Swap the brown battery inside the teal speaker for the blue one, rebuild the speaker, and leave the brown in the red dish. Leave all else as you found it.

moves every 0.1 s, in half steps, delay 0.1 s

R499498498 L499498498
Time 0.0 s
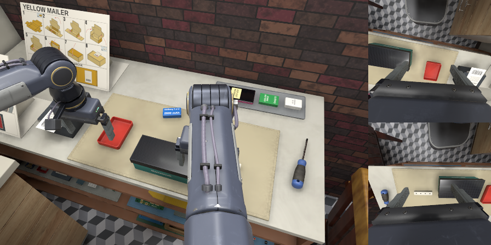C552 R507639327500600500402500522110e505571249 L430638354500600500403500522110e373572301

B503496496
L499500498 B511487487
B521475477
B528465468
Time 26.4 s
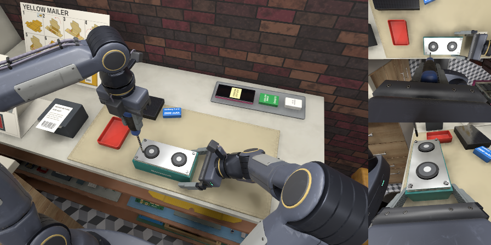C552 R494679347423558527532500595110e544584283 L460627353500600500589500455029e391573316

hold
R499500498500500500460 L499498498
R499500498500500500460
R499498498500500500460
hold
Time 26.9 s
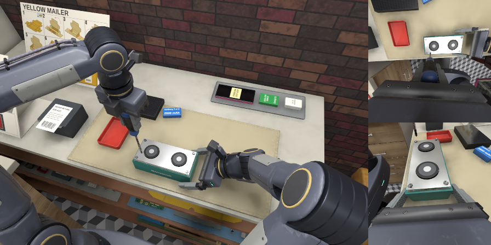C552 R494680348423558527532500595105e544584283 L460627353500600500589500454029e391573316

R499498498500500500460
R499500498500500500490
R499500498500500500490
R499500498500500500490
R499502498499500498500
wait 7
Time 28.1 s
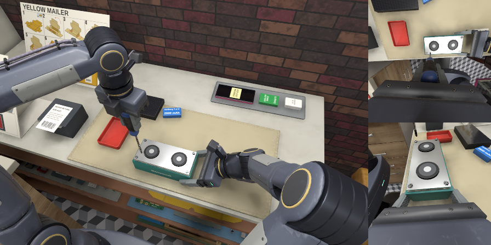C552 R494679347423558527532500595090e543584283 L460627352500600500589500454029e391573316

hold
L485508496500498500500
L472516495
L475518495
L483518497
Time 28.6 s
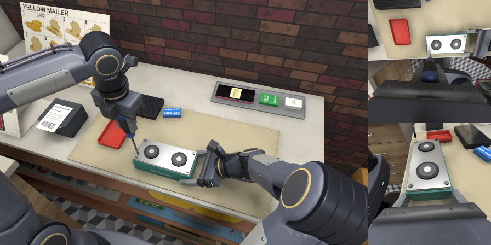C552 R494679347423558527532500595090e543584283 L456631352500600500589500455029e388572313

L492516498
L496514498
L499510498
L499510498
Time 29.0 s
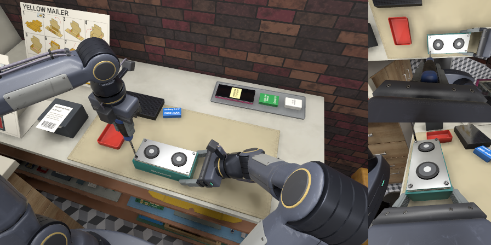C552 R494679347423558527532500595090e543584283 L455633352500600500589500455029e388572312

hold
hold
L499510498500476500500
L499508498500454500500
L499506498500448500500
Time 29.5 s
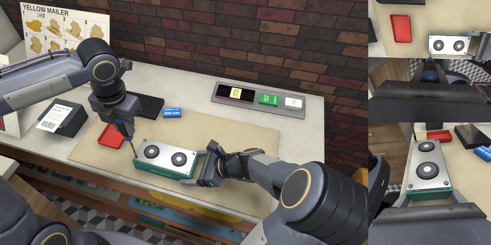C552 R494679347423558526532500595090e543584283 L455633352500600500596500471029e388572312

L498506497500444500500
L499506496500426500500
L499506496501406502500
L499506496498394501500
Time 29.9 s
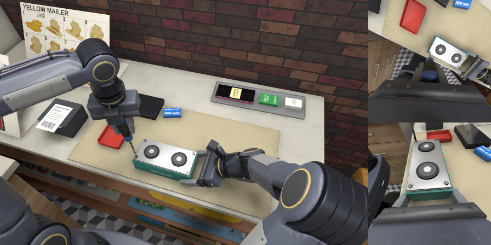C552 R494680347423558526532500595090e543584283 L455633351500600500597500525029e388572311

L499506496500392500500
L499506496500396500500
L501506497498396501500
L501506497498394501500
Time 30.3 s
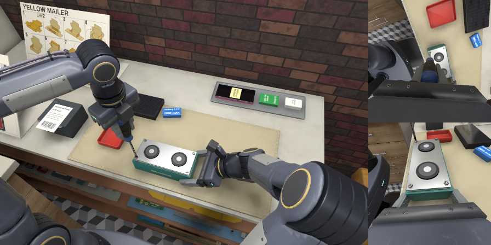C552 R494680347423558526532500595090e543584283 L456632351500600500550500587029e389571310

L501506497498392501500
L501506497500392500500
L501506497500396500500
L502506499498394501500
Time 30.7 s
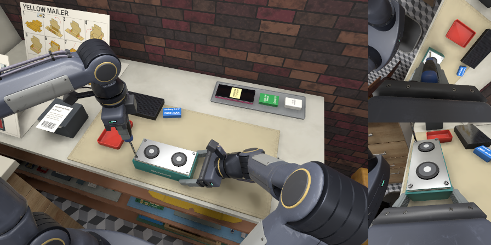C552 R494680347423558526532500595090e543584283 L456632351500600501473500596029e389571309

L500504500498394501500
L500504500498394501500
L499504498500392500500
L499504498500396500500
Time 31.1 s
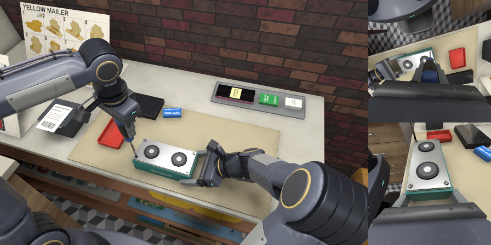C552 R494680347423558526532500595090e543584283 L457632351500600500417500556029e390571309

L500504500498394501500
L500504500498394501500
L497504499498392501500
L497504499500396500500
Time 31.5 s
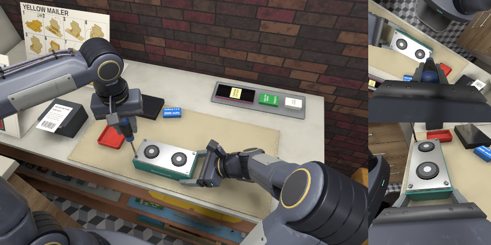C552 R494680347423558526532500595090e543584283 L457632352500600500402500479029e391571309

L497504499500404500500
L499504498498438501500
L499504498498478501500
hold
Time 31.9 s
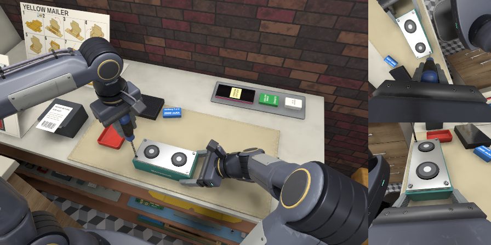C552 R494680347423558526532500595090e543584283 L456632352500600500428500431029e391570308

hold
L498496497
L498490497500506500500
L499490496500544500500
L501494497500584500500
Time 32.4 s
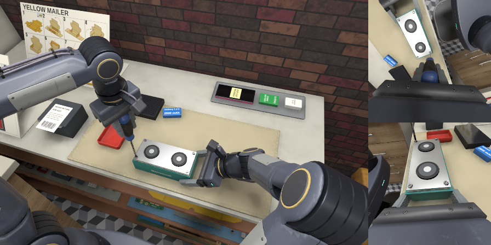C552 R494680347423558526532500595090e543584283 L456632352500600500427500431029e391570308

L501496497500600500500
L501498497500602500500
L501498497500602500500
L499500496500602500500
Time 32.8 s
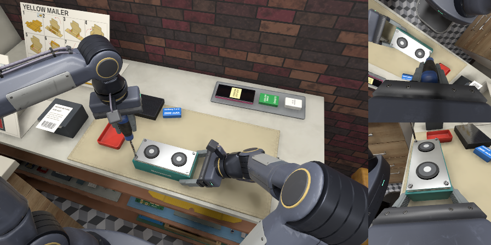C552 R494680347423558526532500595090e543584283 L456631352500600500400500494029e391571309

L499500496500602500500
L499498496500606500500
L498498497500606500500e494504509
L496498498500604500500
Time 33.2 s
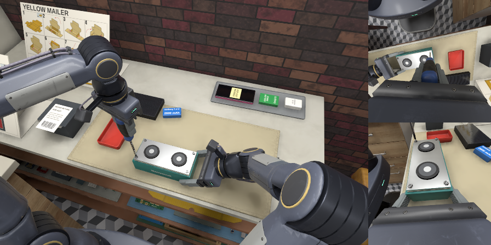C552 R494680347423558526532500595090e543584283 L457631351500600500432500573029e390571310

L496500498500604500500
L498500497501602502500
L496498498501604502500
L496498498500604500500
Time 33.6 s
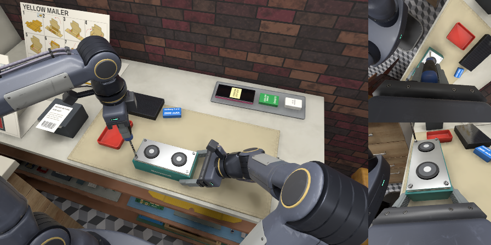C552 R494680347423558526532500595090e543584283 L456631351500600500493500600029e389571310

L496498498500604500500
L496500498500604500500
L497498499500602500500
L498498501500604500500
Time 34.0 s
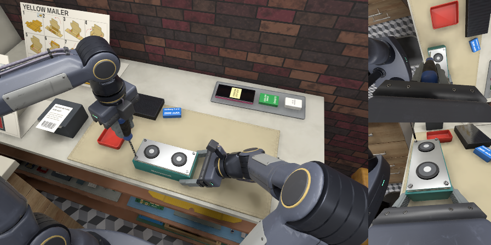C552 R494680347423558526532500595090e543584283 L455631351500600500566500575029e388572310

L498498501500606500500
L498500501500602500500
L498498501500604500500
L498498501500604500500
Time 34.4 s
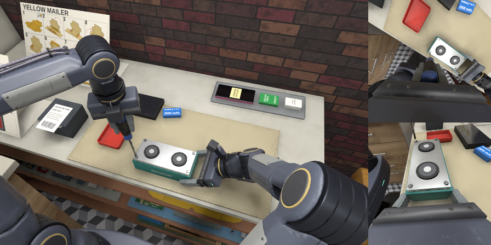C552 R494679347423558526532500595090e543584283 L455631352500600500600500496029e388572312

L500498500500602500500
L500500500500596500500
L500508500500560500500
L499514498500520500500
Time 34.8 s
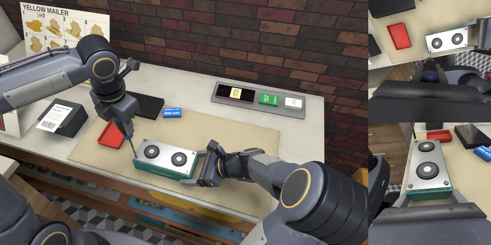C552 R494679347423558526532500595090e543584283 L455631352500600500573500431029e388573313

hold
hold
L499504498
hold
L499504498500492500500
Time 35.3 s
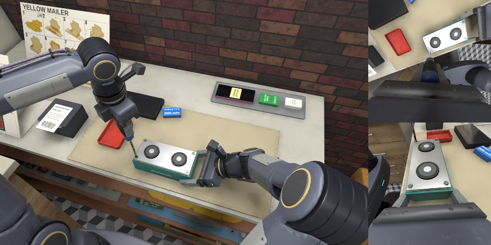C552 R494680347423558526532500595090e543584283 L455632352500600500570500428029e388573313

L498504497500454500500
L498504497500416500500
L499504496500398500500
L499504496500394500500
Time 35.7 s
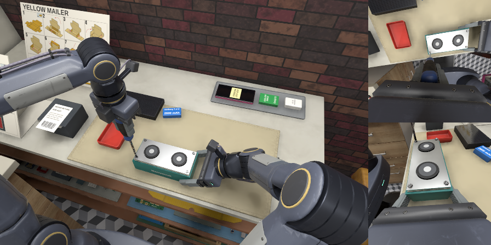C552 R494680347423558526532500595090e543584283 L455632352500600500593500463029e388572312

L499504496500396500500
L499504496500394500500
L501504497500394500500
L501504497500394500500
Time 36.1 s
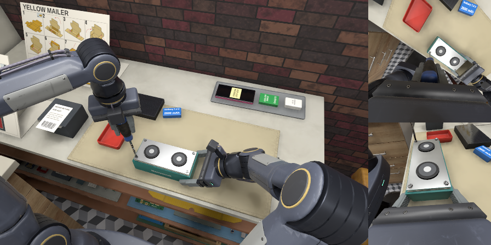C552 R494680347423558526532500595090e543584283 L455632351500600500592500540029e388572311

L501504497500396500500
L501504497500394500500
L501504497500392500500
L501504497500394500500
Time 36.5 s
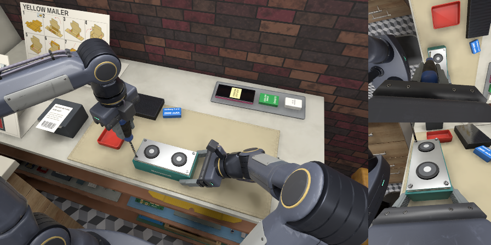C552 R494680347423558526532500595090e543584283 L456632351500600500537500593029e389571310

L501504497500396500500
L500504500500392500500
L500504500500394500500
L500504500500396500500
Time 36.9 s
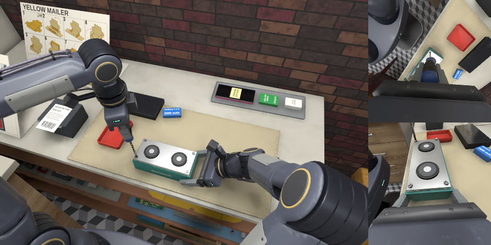C552 R494680347423558526532500595090e543584283 L456632351500600500461500592029e390571309

L500504500500394500500
L498504501500394500500
L498504501500394500500
L498504501500394500500
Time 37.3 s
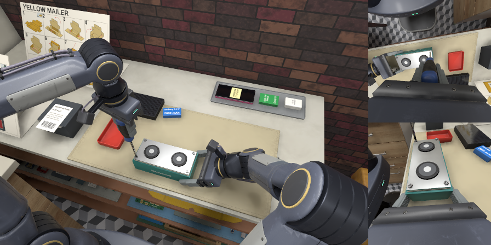C552 R494680347423558526532500595090e543584283 L457632351500600500411500546029e390571309

L498504501500394500500
L497504499500396500500
L497504499500396500500
L497502499500402500500
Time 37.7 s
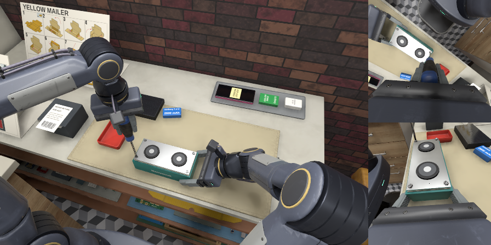C552 R494680347423558526532500595090e543584283 L457632352500600500408500461029e391570309

L497496499500438500500
L499488498500484500500
L499488496500538500500
L501494497500582500500
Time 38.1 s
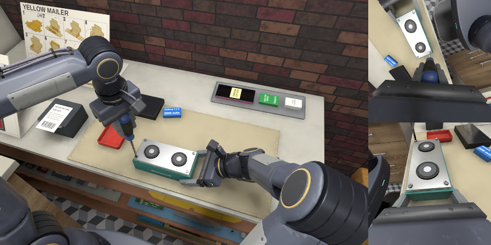C552 R494680347423558526532500595090e543584283 L456631352500600500427500432029e391570308

L501498497500598500500
L499498496500602500500
L499498496500604500500
L499498496500602500500
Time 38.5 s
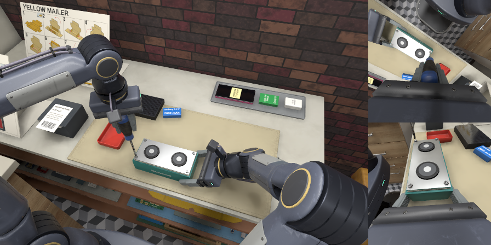C552 R494680347423558526532500595090e543584283 L457631352500600500400500504029e391571309

L499500496500602500500
L498498497500604500500
L498498497500604500500
L498498497500602500500
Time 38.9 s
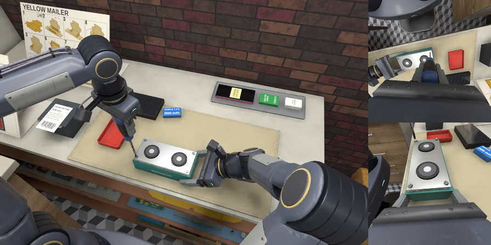C552 R494679347423558526532500595090e543584283 L456631351500600500432500573029e390571309

L496500498501602502500e494504509
L496500498501604502500
L496498498500602500500
L498498497500602500500
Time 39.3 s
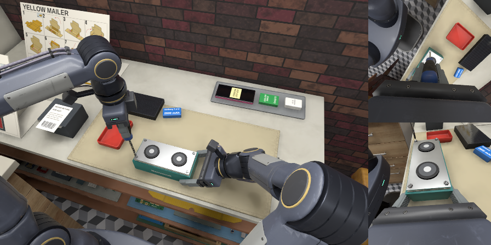C552 R494679347423558526532500595090e543584283 L456631351500600500504500600029e389571310

L496498498500602500500
L496500501500602500500
L497498499500602500500
L497498499500604500500
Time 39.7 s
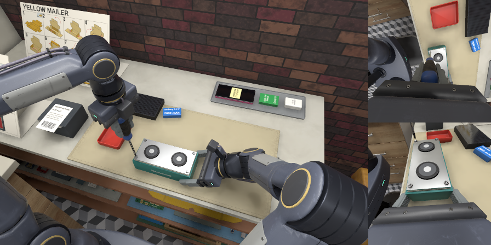C552 R494680347423558526532500595090e543584283 L455631351500600500573500568029e388572310

L498498501500604500500
L498500501500604500500
L500500500500602500500
L500498500500602500500
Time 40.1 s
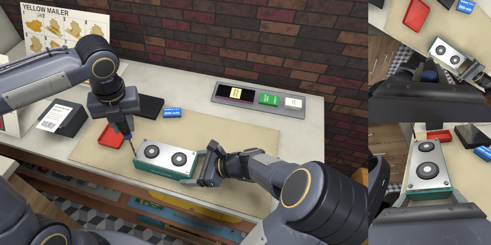C552 R494679347423558526532500595090e543584283 L455631352500600500600500496029e388572312

L500498500500602500500
L498500501500594500500
L500508500500562500500
L499512498
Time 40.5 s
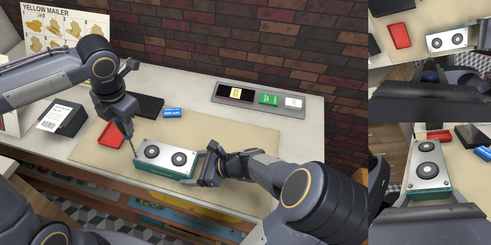C552 R494679347423558526532500595090e543584283 L455631352500600500577500436029e388573313

R499502498 L499508498
L498504497500500500500
L499504498
hold
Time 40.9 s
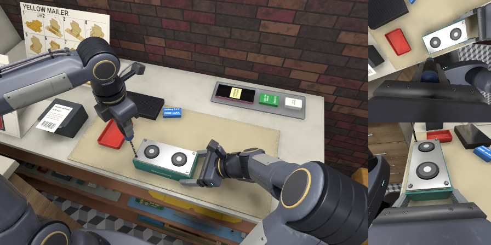C552 R494680347423558526532500595090e543584283 L455632352500600500570500428029e387573312

L499504498498492501500
L498504497500456500500
L498504497500416500500
L499504496500398500500
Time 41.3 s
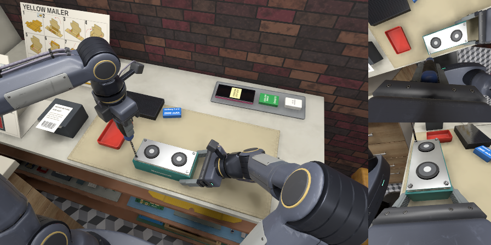C552 R494680347423558526532500595090e543584283 L455632352500600500584500446029e388572312

L499504496500396500500
L499504496500394500500
L499504496500394500500
L501504497500392500500
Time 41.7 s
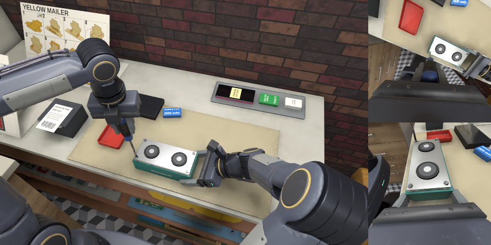C552 R494680347423558526532500595090e543584283 L455632351500600500599500510029e388572311

L501504497500392500500
L501504497500396500500
L501504497500396500500
L501504497500394500500
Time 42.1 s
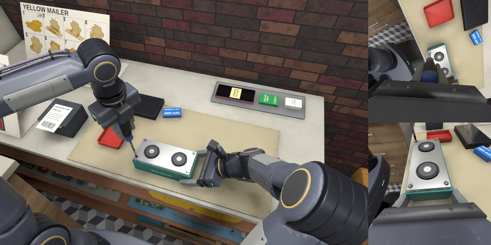C552 R494680347423558526532500595090e543584283 L456632351500600500555500584029e389571310

L499504498500394500500
L499504498500394500500
L500502500498396501500
L500502500498396501500
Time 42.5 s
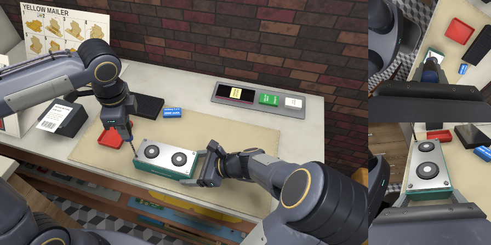C552 R494680347423558526532500595090e543584283 L456632351500600501479499598029e390571310

L499502498500396500500
L499502498500396500500
L500502500500392500500
L500502500498392501500
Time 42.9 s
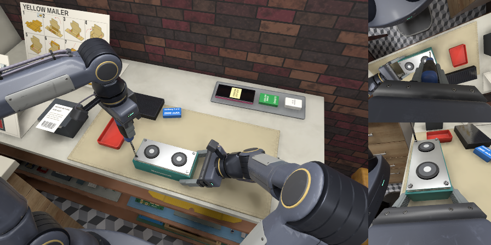C552 R494680347423558526532500595090e543584283 L457632351500600501417500555029e390571309

L500502500500392500500
L497502499500394500500
L497502499499396498500
L497502499499396498500
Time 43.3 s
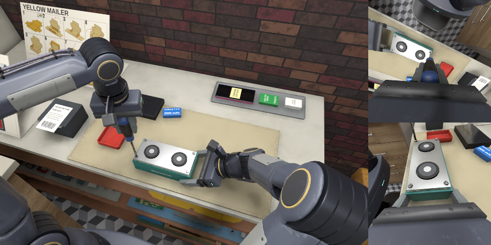C552 R494680347423558526532500595090e543584283 L457632352500600501401500488029e391571309

L497502499500400500500
L499494498498440501500
L499488498500486500500
L501488497500538500500
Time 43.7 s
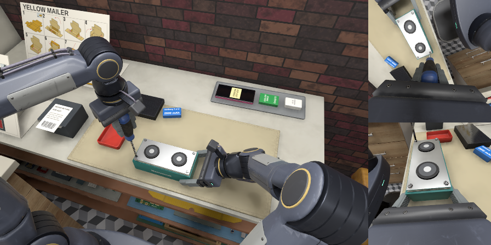C552 R494680347423558526532500595090e543584283 L456632352500600500427500431029e391570308

L501494497500582500500
L501498497500598500500
L499498496500602500500
L499498496500604500500
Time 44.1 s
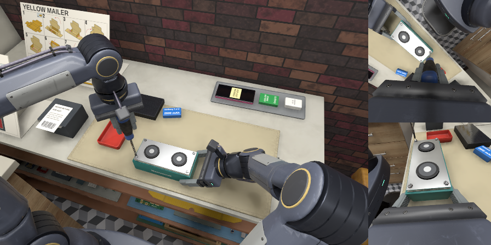C552 R494680347423558526532500595090e543584283 L457631352500600500401500484029e391571309

L499498496500602500500
L498500497500602500500
L498500497500602500500
L498498497500604500500
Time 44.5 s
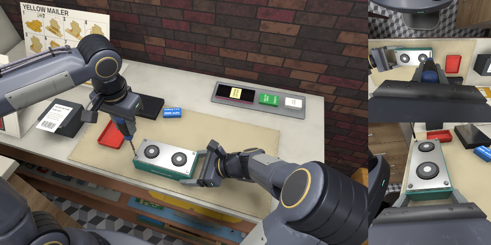C552 R494680347423558526532500595090e543584283 L456631351500600500418500558029e390571309

L498498497501604502500
L498498497501604502500
L498498497500602500500
L496498498500602500500e493504507
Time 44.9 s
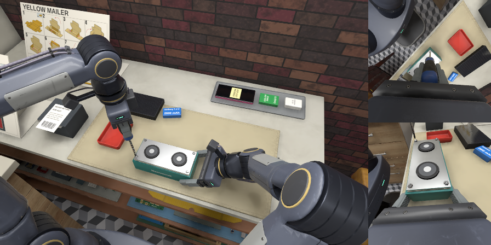C552 R494679347423558526532500595090e543584283 L456630351500600500475500597029e390571309

L496500498500602500500
L497500499500602500500
L497498499500602500500
L497498499500602500500
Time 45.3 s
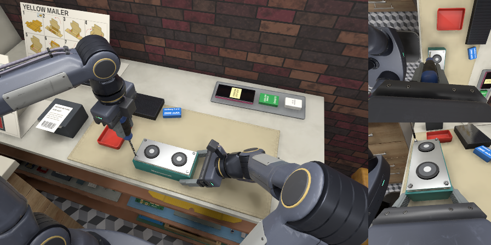C552 R494679347423558526532500595090e543584283 L456631351500600500551500586029e389572310

L497498499500602500500
L497498499500604500500
L498500501500602500500
L500500500500604500500
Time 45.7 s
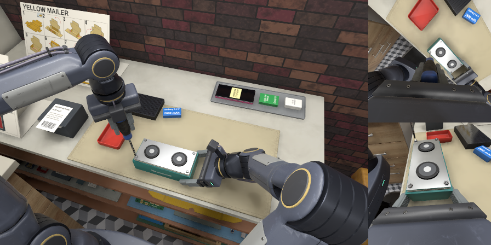C552 R494679347423558526532500595090e543584283 L455630351500600500597500526029e388572311

L500498500500604500500
L500498500500604500500
L501500502500596500500
L500506500500560500500
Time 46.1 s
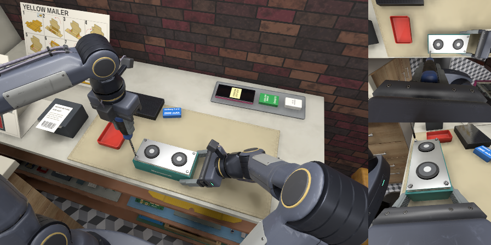C552 R494679348423558526532500595090e543584283 L455631352500600500581500442029e388573313

L499512498500520500500
L499510498
L498504497500500500500
hold
